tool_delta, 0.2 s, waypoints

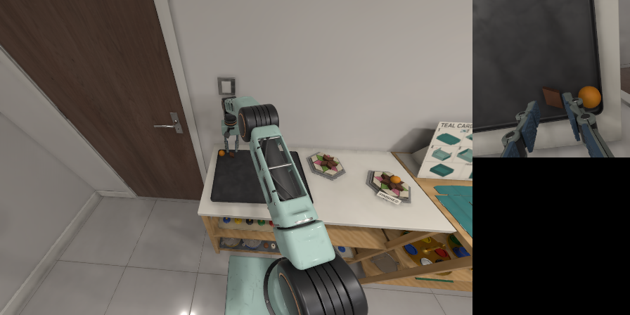R -26 643 674, 1 100 0, -100 1 -6, 38. Base. Camera 714, 0 73 68, 100 0 0

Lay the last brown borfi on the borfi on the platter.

R498501508 B500500500
